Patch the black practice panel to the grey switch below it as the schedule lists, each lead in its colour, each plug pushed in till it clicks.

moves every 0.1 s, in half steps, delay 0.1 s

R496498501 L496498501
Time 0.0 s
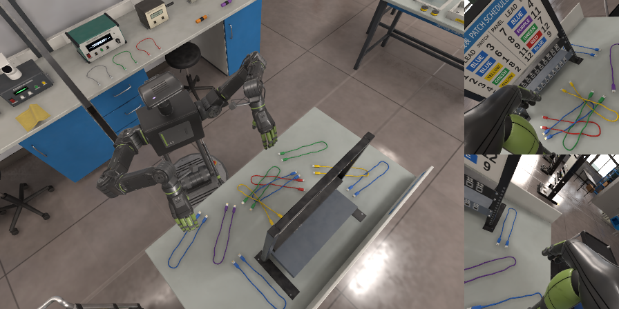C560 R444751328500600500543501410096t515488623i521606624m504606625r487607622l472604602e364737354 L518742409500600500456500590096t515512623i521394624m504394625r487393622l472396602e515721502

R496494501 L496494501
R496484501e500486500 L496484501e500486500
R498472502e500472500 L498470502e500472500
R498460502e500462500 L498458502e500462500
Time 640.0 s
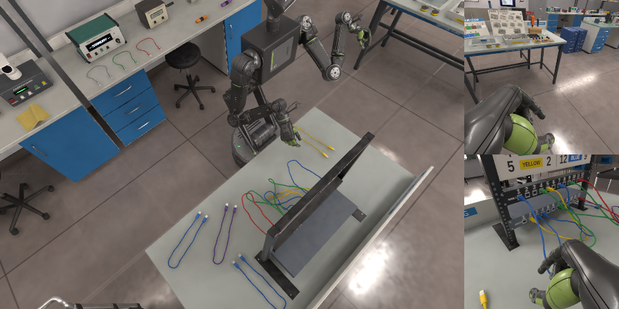C560 R575795434562577483472501404014t514526625i515567626m506543574r490540566l479539559e494805485 L681763575530576443412500453014t515474624i515433626m507456574r490460566l479461560e631768533

R562520519498534502500e583506511 L491496493502536502500e547328455
R562524519498532502500e575498499 L491496493502538500500e541342486
R556532515500528500500e567498510 L489494490502538500500e533362507
R551542514500524500500e559500525 L489492490502538500500e525384520
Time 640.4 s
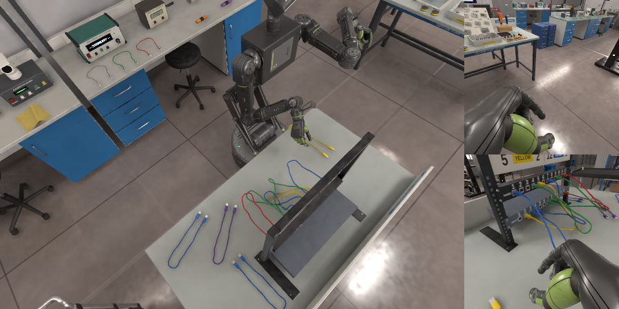C560 R589801437556577468450500413014t514526625i515567626m506543574r490540566l479539559e511806488 L679763573514576436402500478014t515474624i515433626m507456574r490460566l479461560e640734528

R547550513500522500500e552498528 L489492490502538500500e520404527
R551550514500524500500e555494526 L489494490502540500500e516420531
R556548515500526500500e563484510 L490494488502538500500e512432530
R560542515500526500500e568476490 L492494489500538500500e510444530
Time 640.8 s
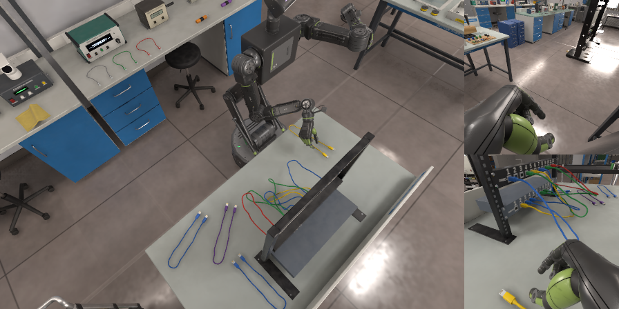C560 R600812439549577459435500424014t514526625i515567626m506543574r490540566l479539559e523804492 L676762570495576436400500507014t515474624i515433626m507456574r490460566l479461560e644716534

R559538513500526500500e571470482 L492494489500538500500e508452528
R547530511500522500500e563470485 L490494488500538500500e506460525
R531518509500516498500e546476491 L490492488500536500500e504462525
R515508506500508498500e527486496 L488492488500536500500e500458524
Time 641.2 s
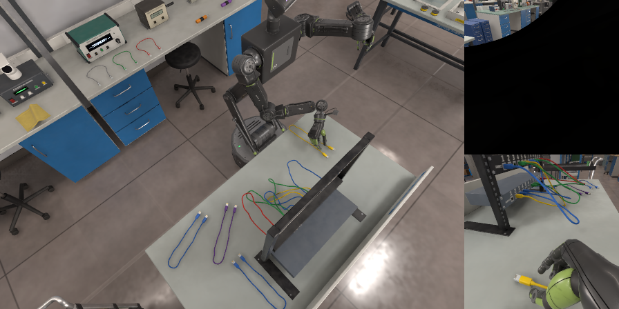C560 R611819441541576451424500436014t514526625i515567626m506543574r490540566l479539559e536798489 L675761568477576439406500535014t515474624i515433626m507456574r490460566l479461560e646706540

L488492488500538500500e500458528
R498498500500500500500 L488492488500538500500e497454530
L490494488500538500500e496454530
R498498500 L490494486500536500500e493456531
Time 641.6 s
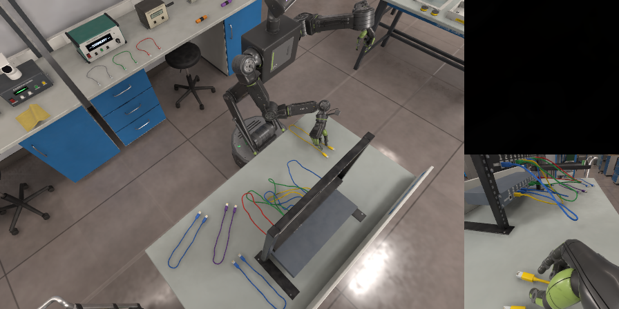C560 R612820441541576450423500437014t514526625i515567626m506543574r490540566l479539559e537797489 L672760565461576448420500560014t515474624i515433626m507456574r490460566l479461560e645696546

L490494486500536500500e493460531
L490494486500536500500e494464529
L490494488500536500500e496472526
L491494491500530500500e497482520
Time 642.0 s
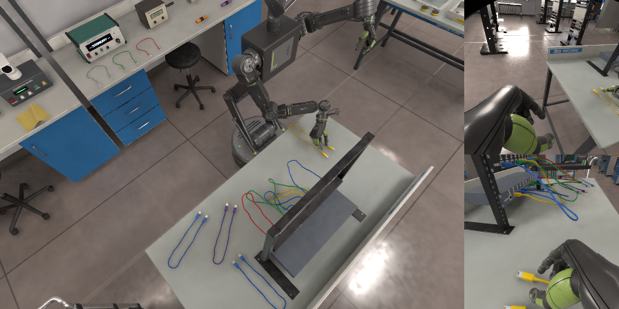C560 R612820441541576450423500436014t514526625i515567626m506543574r490540566l479539559e537797489 L670760563449576460439500579014t515474624i515433626m507456574r490460566l479461560e643688552

L493494493500520498500e498486516
L495496495500510498500e499492510
L496496497500504500500
L496498499
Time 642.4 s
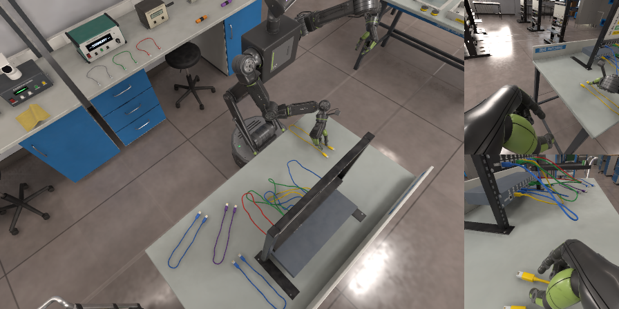C560 R612820441541576450423500436014t514526625i515567626m506543574r490540566l479539559e537798489 L669759562445577466447500585014t515474624i515433626m507456574r490460566l479461560e643686554

hold
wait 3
R496498499 L494496499
L492494497
R496498499
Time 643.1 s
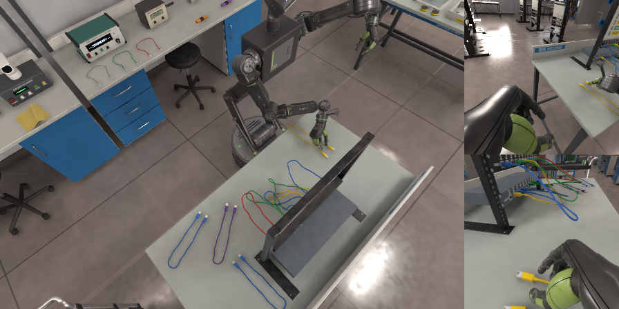C560 R612820441541576450423500436014t514526625i515567626m506543574r490540566l479539559e537798489 L669759562445576466447500585014t515474624i515433626m507456574r490460566l479461560e643686554

hold
L498498502
hold
R499500494
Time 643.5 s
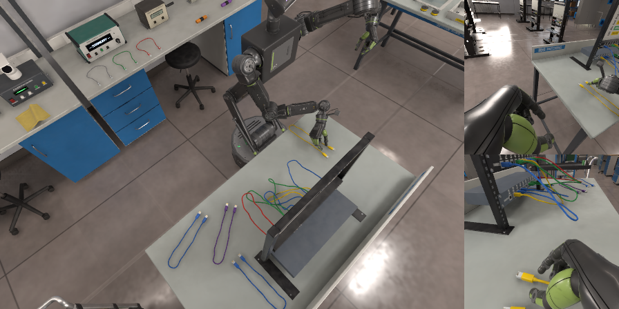C560 R612820441541576450423500436014t514526625i515567626m506543574r490540566l479539559e537798489 L669759562445576466447500585014t515474624i515433626m507456574r490460566l479461560e643686554

R500506484e504494484
R504512472502502500500e508488471
R506518462e511482465
R505522468e506484471
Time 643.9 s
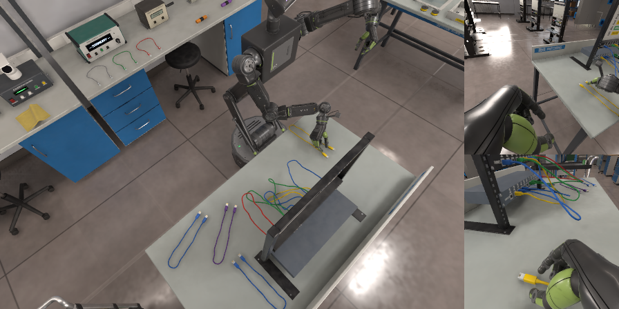C560 R613822437540577450422500437014t514526625i515567626m506543574r490540566l479539559e538795484 L669759562445576466447500585014t515474624i515433626m507456574r490460566l479461560e642686554

R501522482e503490480
R499518496e502494488
R498512500e501496490
R498506500e503496494
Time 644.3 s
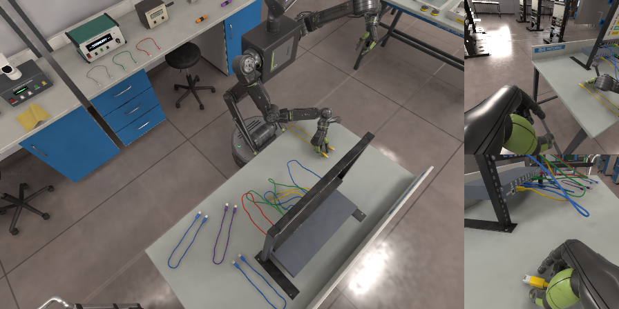C560 R614827433540577450422500437014t514526625i515567626m506543574r490540566l479539559e538794481 L669759562445576466447500585014t515474624i515433626m507456574r490460566l479461560e643686554

Re502498498
hold
R496500499500502500500t500500499
Rt499500499
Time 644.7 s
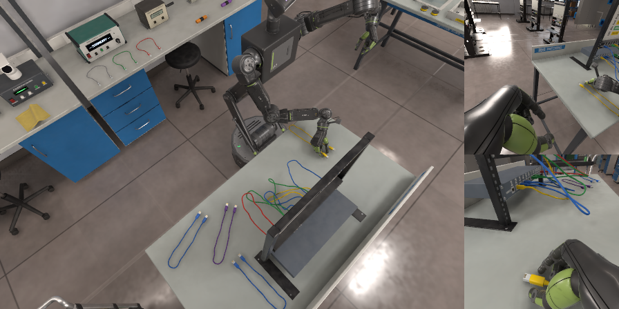C560 R613827433540577450422500437014t516526625i515567626m506543574r490540566l479539559e538794481 L669759562445576466447500585014t515474624i515433626m507456574r490460566l479461560e643686554

hold
hold
R496494499i500498500e501496490
Rt499504500i500495500e500494488
Ri500495500
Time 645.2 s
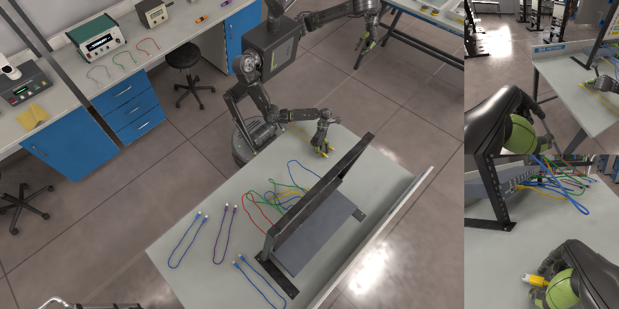C560 R613827433540577450422500438014t515526624i515566626m506543574r490540566l479539559e538793479 L669759562445576466447500585014t515474624i515433626m507456574r490460566l479461560e643686554

Ri500494500
Rt500503500i500494500
Rt500503500i501494500
Rt500503501
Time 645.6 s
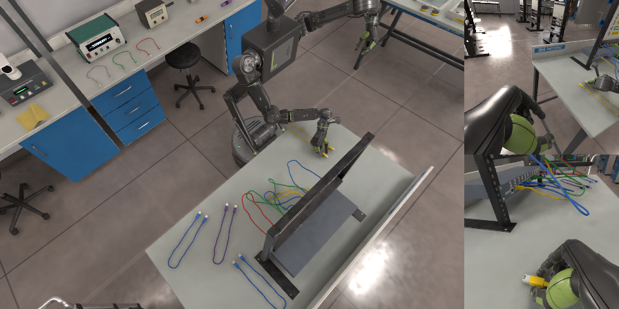C560 R613827433540577450422500438006t515530624i516559626m506543574r490540566l479539559e538793479 L669759562445576466447500585014t515474624i515433626m507456574r490460566l479461560e643686554

Rt500504500
Rt500503499i500495498
Rt501506498i501491497m500500497r500500497l500500497
hold
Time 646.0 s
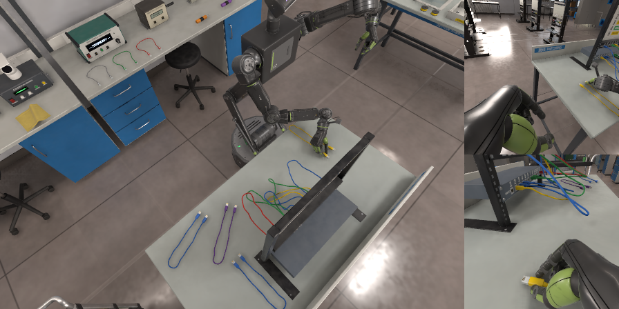C560 R613827433540577450422500438004t515531625i516557626m506543574r490540566l479539559e538793479 L669759562445576466447500585014t515474624i515433626m507456574r490460566l479461560e643686554

R498500500t501508498i501492498m500500497r500500497
R498504500m500500497r500500497l501501498e501496494
R498506500m500500497r500500497l501501498e501494490
R496510499m500500497l501501498e501494490
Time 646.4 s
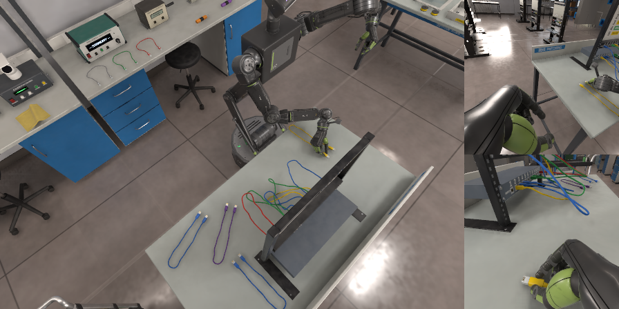C560 R613827433540577450422500438003t515532624i516556626m506544570r490540562l479540556e538793478 L669759562445576466447500585014t515474624i515433626m507456574r490460566l479461560e643686554

Rm500500497r500501497l500500498e501496494
R498508500
R498508500t499507498m500500497l500500498
hold
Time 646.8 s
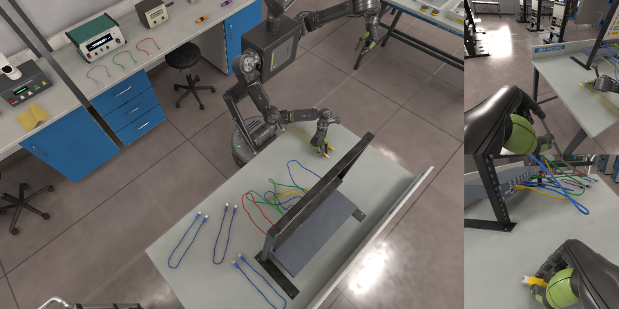C560 R613827433540576450422500438003t516532624i516556626m506544566r490541558l479540553e538792477 L669759562445576466447500585014t515474624i515433626m507456574r490460566l479461560e643686554

Rm500501498r499501499l500501499
R498506500t499512496i502487495
R498502500t499517494i503483493
R498500500m500500499r500501499l500500499
Ri503483493
Rt500517495r500501498
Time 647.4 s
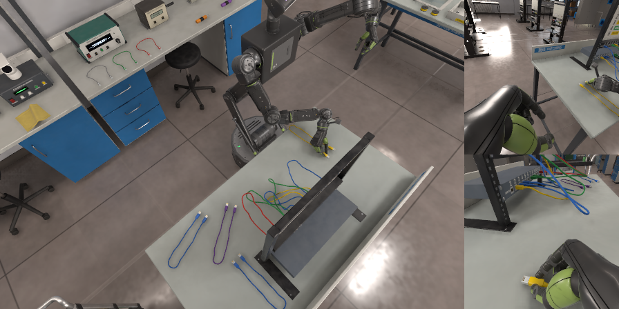C560 R613827433540577450422500438003t515532624i516556626m506545564r490542557l478541552e538792477 L669759562445576466447500585014t515474624i515433626m507456574r490460566l479461560e643686554

hold
hold
R498496502
R496488499
R496474497
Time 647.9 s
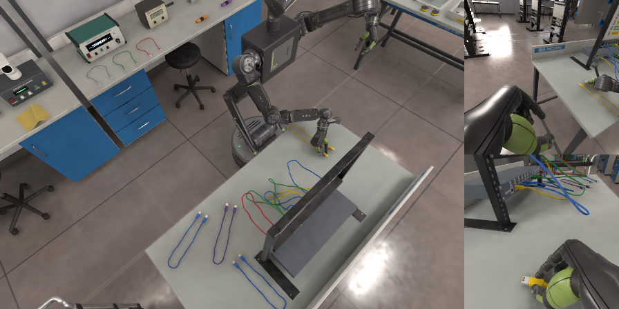C560 R613827433540577450422500438003t514532624i516555626m506545564r490543556l478541551e538792477 L669759562445576466447500585014t515474624i515433626m507456574r490460566l479461560e643686554

R495458495
R486448484500498500500
R475446466500496500500
R463444452500496500500t503517494m500501499l500501500e468490455
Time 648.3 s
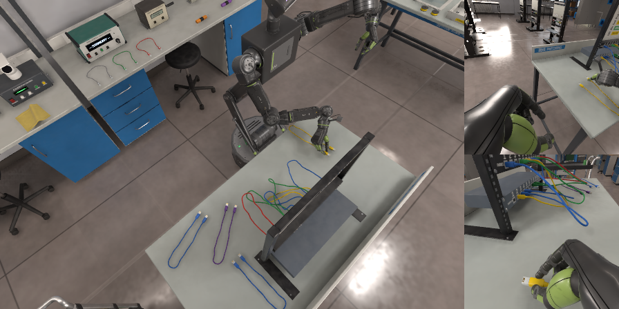C560 R611817429541577451423500437003t514532624i516555626m506545564r490543556l478541551e536791472 L669759562445576466447500585014t515474624i515433626m507456574r490460566l479461560e643686554

R454438444e463486448
R453430446500498500500
R457422453
R458418455500498500500
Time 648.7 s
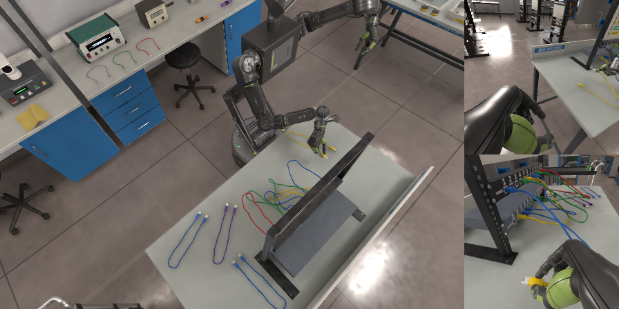C560 R601802418542577452424500435003t515532624i516556626m506546563r490543556l478542551e528788462 L669759561445576466447500585014t515474624i515433626m507456574r490460566l479461560e643686554

R456418455
R453424450500498500500e472472455
R450430446e466470454
R444444443500498500500e461474462
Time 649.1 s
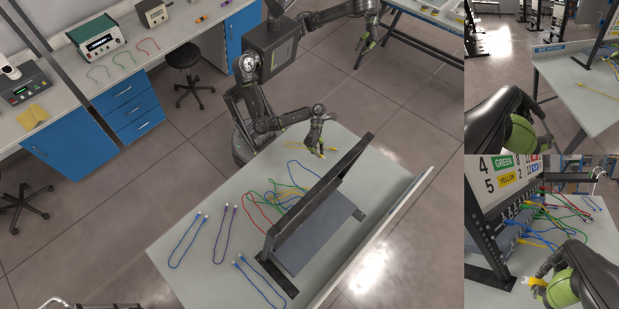C560 R592786408542577452425500434003t515532624i516556626m506546563r490543556l478542551e522782453 L669759562445576466447500585014t515474624i515433626m507456574r490460566l479461560e643686554

R440462440e452482470
R444496443500498500500e446494482
R453532450
R464560460
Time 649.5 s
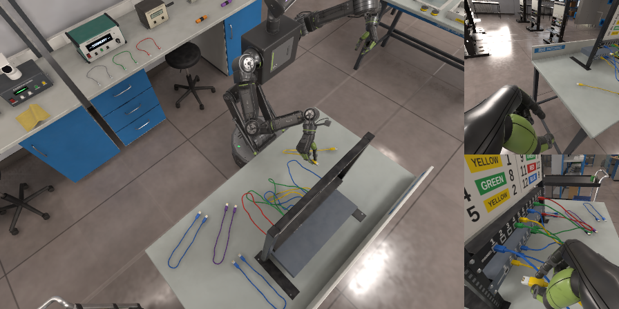C560 R580785396543577453426500433003t515532624i516556626m506546563r490543556l478542551e511781449 L669759562445576466447500585014t515474624i515433626m507456574r490460566l479461560e643686554

R475574468498498498500
R492570471
R509554467
R526536463e527494496
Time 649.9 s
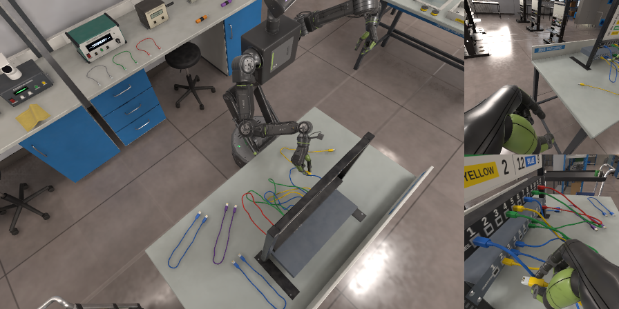C560 R579799388544577453427501432003t515532624i516555626m506546563r490543556l478542551e507785452 L668759562445576466447500585014t515474624i515433626m507456574r490460566l479461560e643686554

R535524459e540486492
R539518459500500500500e548484493
R536516461
R529512468
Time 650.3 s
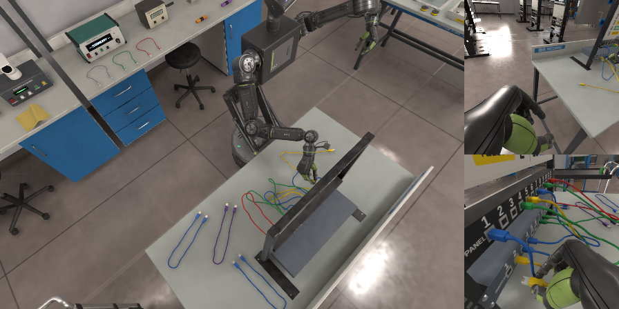C560 R587804379544577453427500432003t515532624i516555626m506546563r490543556l478542551e515781450 L669759562445576466447500585014t515474624i515433626m507456574r490460566l479461560e643686554

R517508478
R508504489
hold
hold
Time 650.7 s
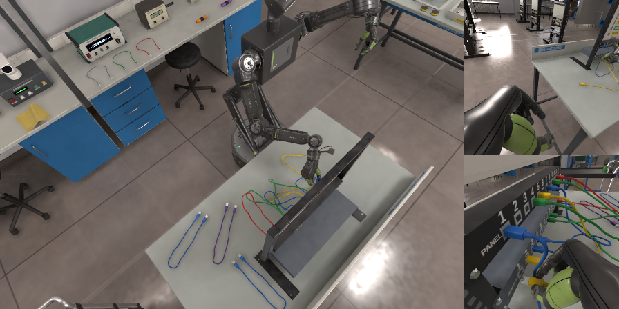C560 R590806376544577453427500432003t515532624i516555626m506546563r490543556l478542551e519780450 L669759562445576466447500585014t515474624i515433626m507456574r490460566l479461560e643686554

hold
R493494493505506497500
R488492484507510493500
R492494485505508493500
R495496491503504496500
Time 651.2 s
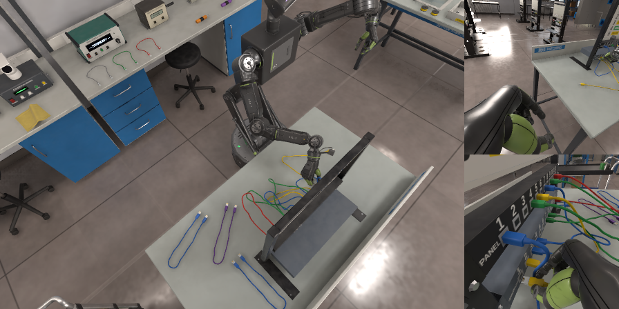C560 R589805374544577454424505436003t515532624i516555626m506546563r490543556l478542551e520779450 L669759562445576466447500585014t515474624i515433626m507456574r490460566l479461560e643686554

hold
hold
R498498500
hold
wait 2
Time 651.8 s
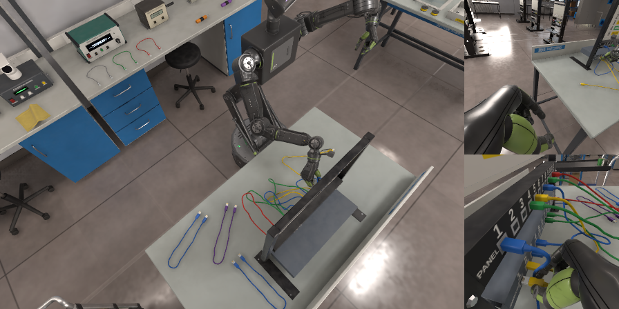C560 R589805373544577454423506436003t515532624i516555626m506546563r490543556l478542551e521779450 L669759562445576466447500585014t515474624i515433626m507456574r490460566l479461560e643686554

R500498500
R502498498
R503498496
R503498496
R503498496
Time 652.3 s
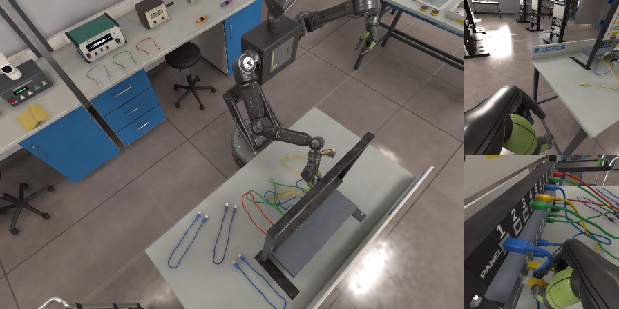C560 R589804373544577454423506436003t514532624i516555626m506546563r490543556l478542551e522778449 L669759562445576466447500585014t515474624i515433626m507456574r490460566l479461560e643686554

hold
R503500496
hold
hold
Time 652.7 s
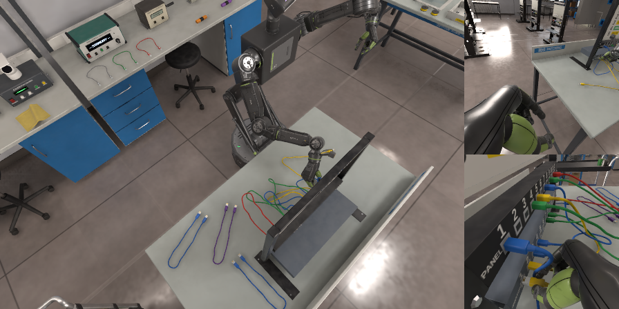C560 R589805373544577454423506437003t513532624i516555626m506546563r490543556l478542551e522778449 L669759562445576466447500585014t515474624i515433626m507456574r490460566l479461560e643686554

R500498500
R498498502
R498500500
R498502500
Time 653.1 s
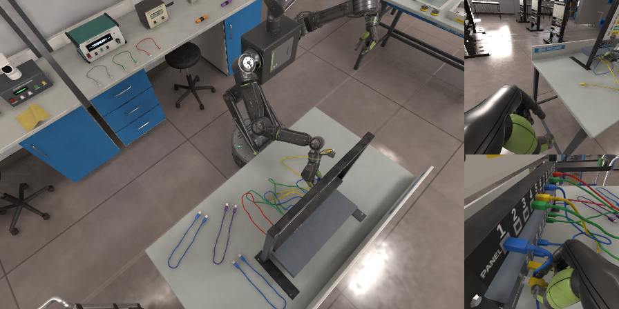C560 R589805373544577454423506436003t514532624i516555626m506546563r490543556l478542551e522778450 L669759562445576466447500585014t515474624i515433626m507456574r490460566l479461560e643686554

R498502500
R498502498
R501500496
R503498496
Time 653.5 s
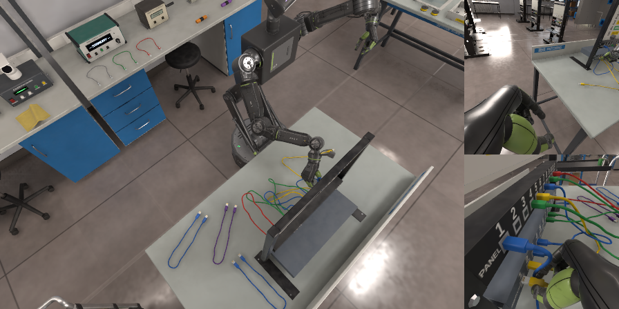C560 R589805373544577454423506436003t514532624i516555626m506546563r490543556l478542551e522778450 L669759562445576466447500585014t515474624i515433626m507456574r490460566l479461560e643686554

hold
hold
R500498498
R500496502
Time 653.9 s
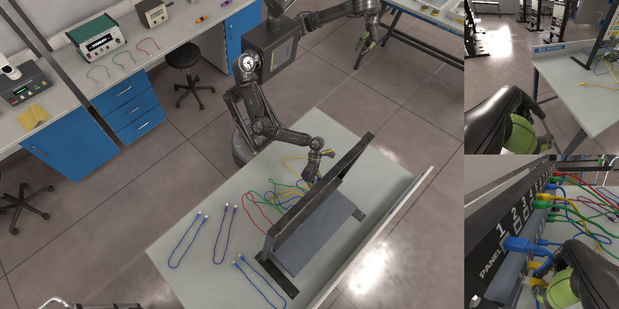C560 R589805373544577454423506436003t513532624i516555626m506546563r490543556l478542551e522778450 L669759562445576466447500585014t515474624i515433626m507456574r490460566l479461560e643686554

R500494502
hold
R500494500
hold
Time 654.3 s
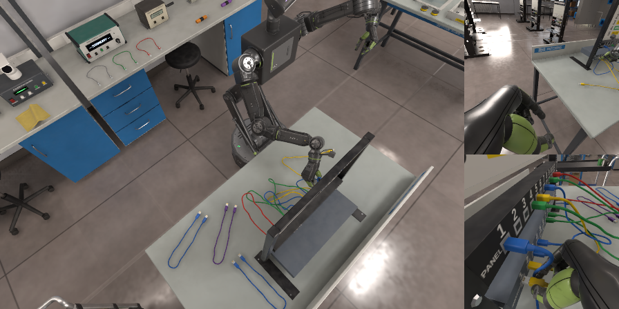C560 R589804373544577454423506436003t514532624i516555626m506546563r490543556l478542551e522778450 L669759562445576466447500585014t515474624i515433626m507456574r490460566l479461560e643686554

R500494500
hold
R502496498
R503498496
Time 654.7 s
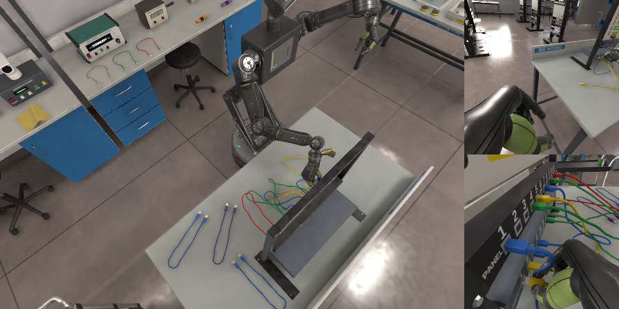C560 R589804373544577454423506437003t514532624i516555626m506546563r490543556l478542551e522778449 L669759562445576466447500585014t515474624i515433626m507456574r490460566l479461560e643686554

hold
hold
hold
hold
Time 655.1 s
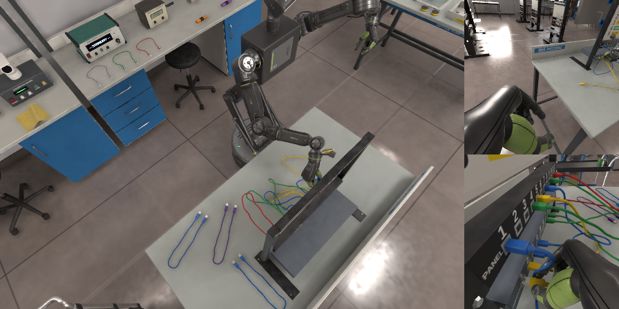C560 R589804373544577454423506437003t514532624i516555626m506546563r490543556l478542551e522778449 L669759562445576466447500585014t515474624i515433626m507456574r490460566l479461560e643686554

R500498500
R498498502
R495498503
R495498505
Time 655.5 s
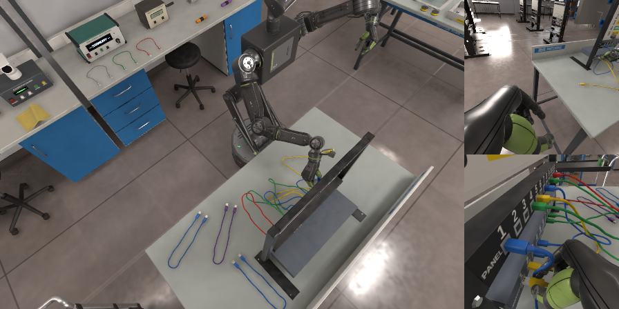C560 R589804373544577454423506436003t514532624i516555626m506546563r490543556l478542551e521778450 L669759562445576466447500585014t515474624i515433626m507456574r490460566l479461560e643686554

R495498505
R495498503
hold
hold
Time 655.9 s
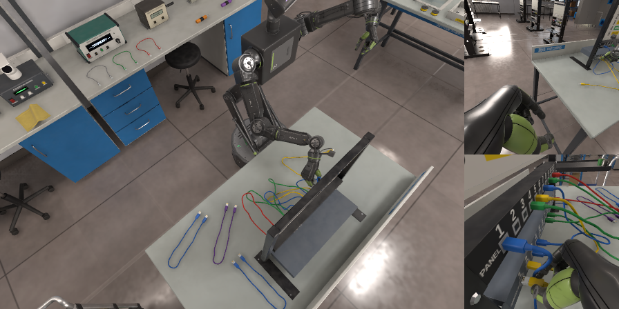C560 R589804374544577454423506436003t515532624i516555626m506546563r490543556l478542551e521779450 L669759562445576466447500585014t515474624i515433626m507456574r490460566l479461560e643686554

R496500499
R496502499
R496502499
R496500501
hold
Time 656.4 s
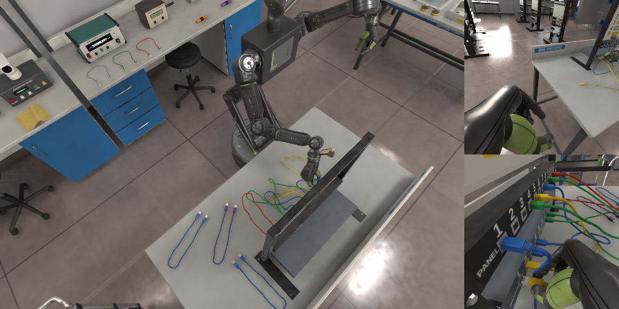C560 R589805373544577454423506436003t515532624i516555626m506546563r490543556l478542551e521779450 L669759562445576466447500585014t515474624i515433626m507456574r490460566l479461560e643686554

hold
hold
R500498498
R503498494
R505498495
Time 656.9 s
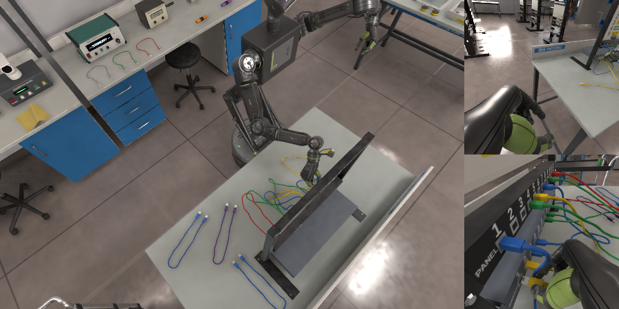C560 R589805373544577454423506436003t515532624i516555626m506546563r490543556l478542551e521779450 L669759562445576466447500585014t515474624i515433626m507456574r490460566l479461560e643686554

R505498495
hold
hold
hold
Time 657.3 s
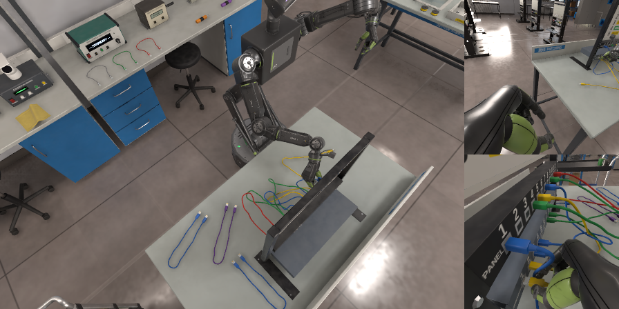C560 R590805372544577454423506436003t514532624i516555626m506546563r490543556l478542551e522778450 L669759562445576466447500585014t515474624i515433626m507456574r490460566l479461560e643686554

hold
R500498498
R504498499
R505498497
R505500497
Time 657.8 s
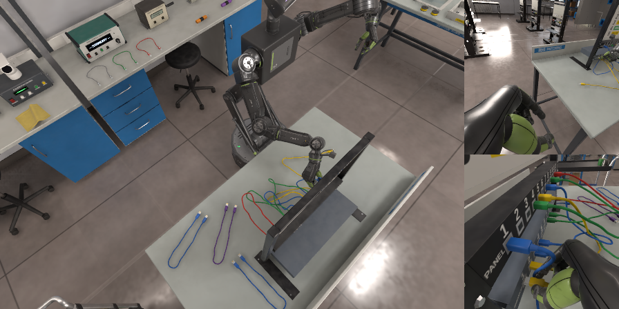C560 R590805372544577454423506437003t514532624i516556626m506546563r490543556l478542551e523778450 L669759562445576466447500585014t515474624i515433626m507456574r490460566l479461560e643686554

hold
R504498499
hold
hold
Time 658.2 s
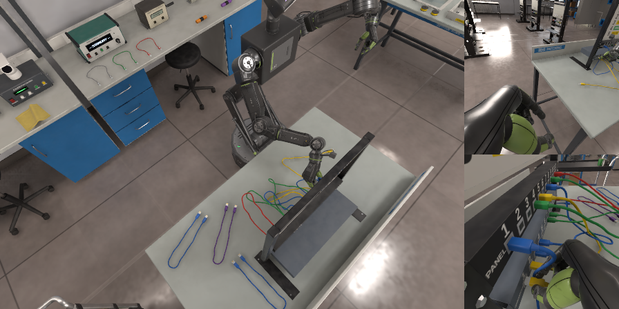C560 R590805372544577454423506437003t514533624i516556626m506546563r490543556l478542551e523778450 L669759562445576466447500585014t515474624i515433626m507456574r490460566l479461560e643686554

R507498497t503520494i504479491
R512498498t505530488i507469484m500499500
R514500498t505532486i507468482
R516500498t505532486i507467482
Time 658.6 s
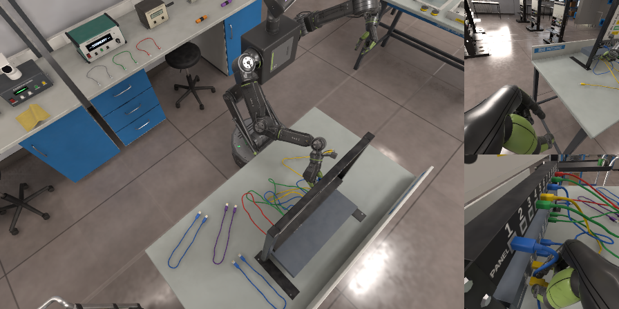C560 R591805372543577453423506437002t514534624i516556626m506545563r490543556l478542551e525777450 L668759562445576466447500585014t515474624i515433626m507456574r490460566l479461560e643686554

R521500497i507466481
R523500493
R526500492
R528500492
